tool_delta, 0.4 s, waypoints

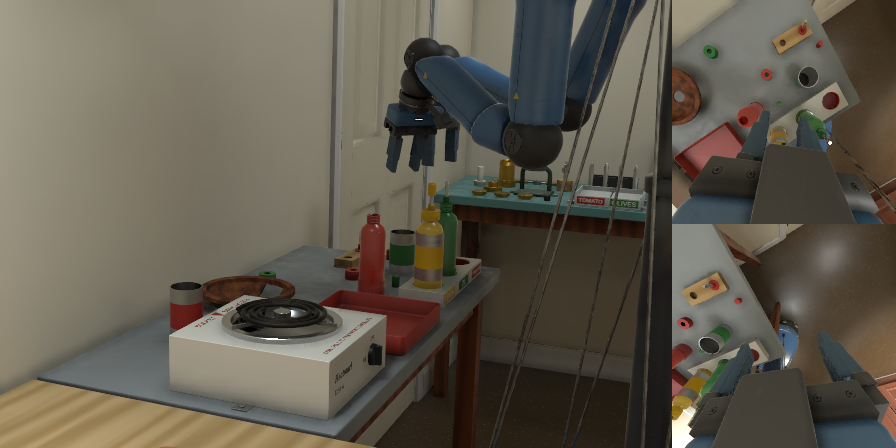R 248 295 2165, 0 100 0, 60 0 80, 94. L 141 266 1861, -12 95 28, 91 0 41, 41. Base. Camera 521, 0 21 98, 100 -2 0

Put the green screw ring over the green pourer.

R500500500 L540404514506507484511 B501500500
